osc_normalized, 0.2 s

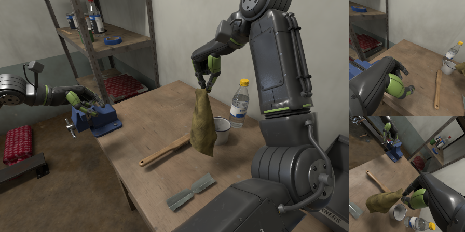R 509 -325 298, 6 -3 -100, 56 83 1, 0, tips 15 38 124, 18 50 125, 6 45 63, -10 43 56, -22 42 51. L 522 23 195, -1 -73 -68, -100 0 1, 20, tips 15 -22 124, 15 -71 125, 6 -43 75, -10 -40 66, -21 -39 60. Camera 59 -308 529, 79 13 -60, 13 -99 -4

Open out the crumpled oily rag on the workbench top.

[0.054, 0.259, 0.032, -0.013, -0.002, 0.013, 1.00, 0.000, 0.000, 0.000, 0.000, 0.000, 0.000, 0.000, 0.000, 0.000, 0.000, 0.000, 0.000, 0.000, 0.000, 0.000, 0.020, 0.010, -0.017, -0.040, -0.005, -0.002, 0.59, 0.000, 0.000, 0.000, 0.000, 0.000, 0.000, 0.000, 0.000, 0.000, 0.000, 0.000, 0.000, 0.000, 0.000, 0.000]
